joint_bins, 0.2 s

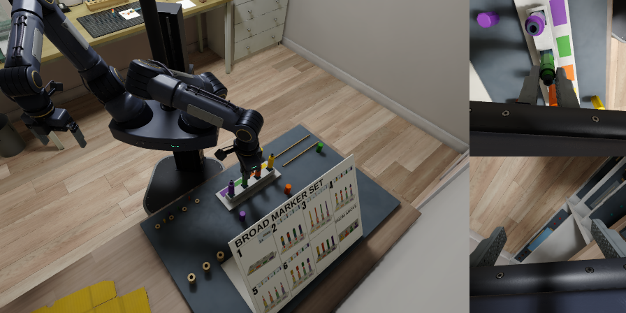R joints -29 8 -16 101 -18 77 18, 390 -201 1077, 0 0 -100, 0 100 0, 110. L joints -40 64 -109 108 53 79 42, 376 365 972, -1 0 -100, -90 -44 0, 20. Torso joints 497. Base. Camera 905 366 1726, -62 -4 -78, -9 100 2

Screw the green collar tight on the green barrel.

128 128 128 128 128 128 128 255 125 121 133 128 122 121 100 40 128 128 128 128
